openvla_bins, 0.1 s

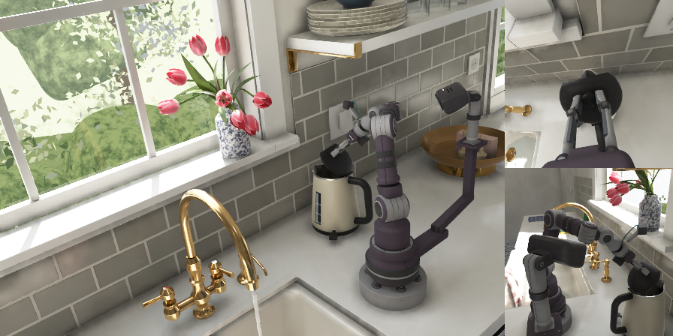R 262 -54 1449, -42 50 76, 67 -39 63, 23. Camera 867, -13 -90 -42

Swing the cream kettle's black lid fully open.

134 128 122 128 128 128 52
